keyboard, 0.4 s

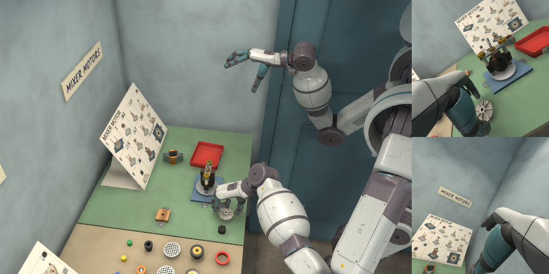R 150 733 1277, -57 81 11, -74 -57 36, 119, tips 21 -14 152, 30 130 154, 6 130 154. L 94 1118 925, -2 100 0, 99 2 -15, 41, tips 21 -16 153, 21 -100 155, 9 -54 84. Base. Camera 1156, 1 63 77, 100 -1 0

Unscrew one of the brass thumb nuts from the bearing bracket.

L> r4 x1 thumb 0 -1 0 index 0 1 0 middle 0 -1 5
